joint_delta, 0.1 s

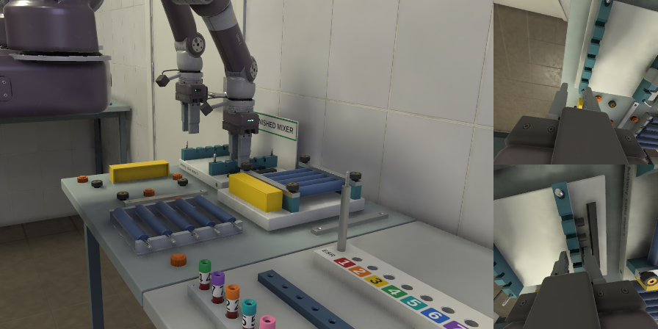R joints -32 73 9 55 0 43 31, 509 87 59, 0 0 -100, 1 -100 0, 31. L joints 12 41 27 88 0 24 -12, 460 275 113, 0 0 -100, 1 -100 0, 31. Torso joints 849. Base. Camera -50 -867 339, 50 83 -25, 86 -51 3

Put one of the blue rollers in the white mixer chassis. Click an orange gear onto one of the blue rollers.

R501462505528500505499500 B500500500
